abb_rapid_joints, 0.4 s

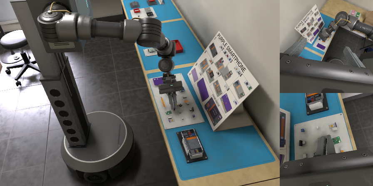R joints 85 2 -140 76 -79 -11 69, 549 -309 35, 13 -67 -73, -98 -20 0, 5. L joints 127 37 -60 127 -72 21 -40, 395 69 602, 38 -65 -66, -89 -46 -6, 110. Torso joints 815. Base. Camera 459 -1164 958, -6 72 -69, 100 1 -7
T_ROB_R: MoveAbsJ [85.3,2.3,-140.2,75.7,-79.4,-10.5,68.7], vmax, fine, tool0;
T_ROB_R: g_MoveTo 5.4;
T_ROB_L: MoveAbsJ [126.7,36.7,-59.6,126.5,-72.0,21.0,-39.9], vmax, fine, tool0;
T_ROB_L: g_MoveTo 110.0;
Set_torso [814.6];
Set_base [0.0,0.0,0.0];

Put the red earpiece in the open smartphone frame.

T_ROB_R: MoveAbsJ [89.2,10.2,-141.6,75.8,-75.9,-12.0,60.2], vmax, fine, tool0;
T_ROB_R: g_MoveTo 6.6;
